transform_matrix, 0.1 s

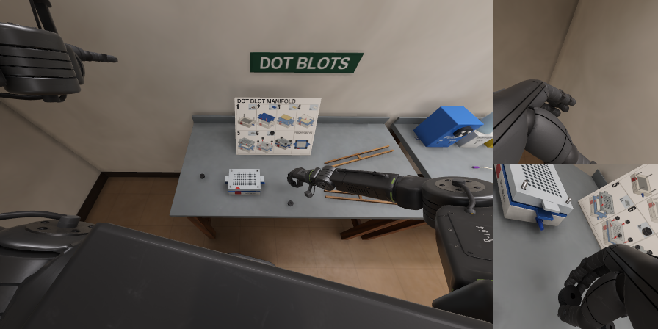R 513 -118 62, 1 0 -100, 62 79 1, 18, tips 13 23 104, 20 54 105, 5 53 105, -8 35 48, -18 35 43. L 425 432 579, 89 9 -45, 12 -99 4, 81, tips 13 10 103, 18 -89 104, 3 -90 105, -11 -90 102, -24 -88 86. Base. Camera 122 17 750, 54 12 -83, 22 -98 0
right matrix: -0.787 0.616 0.012 0.513 0.616 0.787 0.001 -0.118 -0.009 0.008 -1.000 0.062; gripper: 0.018; thumb: 0.013 0.023 0.104; index: 0.020 0.054 0.105; middle: 0.005 0.053 0.105; ring: -0.008 0.035 0.048; little: -0.018 0.035 0.043
left matrix: 0.440 0.124 0.889 0.425 0.092 -0.991 0.093 0.432 0.893 0.041 -0.448 0.579; gripper: 0.081; thumb: 0.013 0.010 0.103; index: 0.018 -0.089 0.104; middle: 0.003 -0.090 0.105; ring: -0.011 -0.090 0.102; little: -0.024 -0.088 0.086
base: 0.000 0.000 0.000

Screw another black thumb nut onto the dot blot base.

right matrix: -0.784 0.610 0.120 0.513 0.618 0.784 0.057 -0.118 -0.059 0.119 -0.991 0.094; gripper: 0.002; thumb: 0.015 0.034 0.101; index: 0.019 0.047 0.103; middle: 0.005 0.049 0.103; ring: -0.009 0.035 0.047; little: -0.018 0.034 0.043
